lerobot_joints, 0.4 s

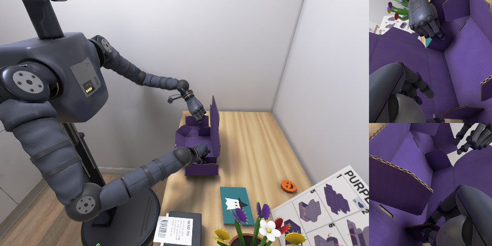R joints 29 28 -50 87 63 -37 -66, 557 -43 44, 49 12 -86, 6 98 17, 0, tips 14 41 122, 17 53 124, 6 45 63, -10 43 56, -22 42 51. L joints 21 44 -34 99 74 -45 -69, 547 187 109, 49 -7 -87, -15 98 -16, 18, tips 15 -24 124, 15 -70 125, 6 -44 74, -10 -40 66, -21 -39 60. Torso joints 788. Base. Camera 520 -613 660, -6 82 -57, 100 5 -4
{"right_j1.pos": 29.1, "right_j2.pos": 27.6, "right_j3.pos": -50.4, "right_j4.pos": 86.5, "right_j5.pos": 63.0, "right_j6.pos": -36.8, "right_j7.pos": -65.8, "right_grip.pos": 0, "right_thumb_x.pos": 14.0, "right_thumb_y.pos": 41.5, "right_thumb_z.pos": 122.4, "right_index_x.pos": 17.1, "right_index_y.pos": 52.5, "right_index_z.pos": 124.4, "right_middle_x.pos": 6.5, "right_middle_y.pos": 44.9, "right_middle_z.pos": 62.7, "right_ring_x.pos": -10.2, "right_ring_y.pos": 43.1, "right_ring_z.pos": 55.5, "right_little_x.pos": -22.1, "right_little_y.pos": 41.9, "right_little_z.pos": 50.8, "left_j1.pos": 21.2, "left_j2.pos": 44.4, "left_j3.pos": -33.6, "left_j4.pos": 99.3, "left_j5.pos": 74.1, "left_j6.pos": -44.8, "left_j7.pos": -68.7, "left_grip.pos": 19, "left_thumb_x.pos": 15.0, "left_thumb_y.pos": -23.9, "left_thumb_z.pos": 124.5, "left_index_x.pos": 15.1, "left_index_y.pos": -70.0, "left_index_z.pos": 125.3, "left_middle_x.pos": 6.4, "left_middle_y.pos": -43.6, "left_middle_z.pos": 74.4, "left_ring_x.pos": -9.7, "left_ring_y.pos": -40.0, "left_ring_z.pos": 66.3, "left_little_x.pos": -21.5, "left_little_y.pos": -39.0, "left_little_z.pos": 59.9, "t1.pos": 787.6, "forward.pos": 0.0, "left.pos": 0.0, "turn_left.pos": 0.0}

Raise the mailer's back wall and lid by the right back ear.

{"right_j1.pos": 29.2, "right_j2.pos": 27.4, "right_j3.pos": -50.6, "right_j4.pos": 85.9, "right_j5.pos": 63.4, "right_j6.pos": -37.0, "right_j7.pos": -66.1, "right_grip.pos": 0, "right_thumb_x.pos": 25.0, "right_thumb_y.pos": 64.5, "right_thumb_z.pos": 111.4, "right_index_x.pos": 21.7, "right_index_y.pos": 27.6, "right_index_z.pos": 110.7, "right_middle_x.pos": 6.4, "right_middle_y.pos": 44.8, "right_middle_z.pos": 63.4, "right_ring_x.pos": -10.6, "right_ring_y.pos": 42.5, "right_ring_z.pos": 56.0, "right_little_x.pos": -21.7, "right_little_y.pos": 41.9, "right_little_z.pos": 50.8, "left_j1.pos": 20.4, "left_j2.pos": 43.1, "left_j3.pos": -34.3, "left_j4.pos": 96.5, "left_j5.pos": 74.8, "left_j6.pos": -43.1, "left_j7.pos": -71.6, "left_grip.pos": 17, "left_thumb_x.pos": 15.0, "left_thumb_y.pos": -25.4, "left_thumb_z.pos": 124.5, "left_index_x.pos": 15.1, "left_index_y.pos": -68.5, "left_index_z.pos": 125.3, "left_middle_x.pos": 6.4, "left_middle_y.pos": -43.6, "left_middle_z.pos": 74.5, "left_ring_x.pos": -9.7, "left_ring_y.pos": -40.0, "left_ring_z.pos": 66.4, "left_little_x.pos": -21.3, "left_little_y.pos": -39.0, "left_little_z.pos": 60.0, "t1.pos": 787.4, "forward.pos": 0.0, "left.pos": 0.0, "turn_left.pos": 0.0}
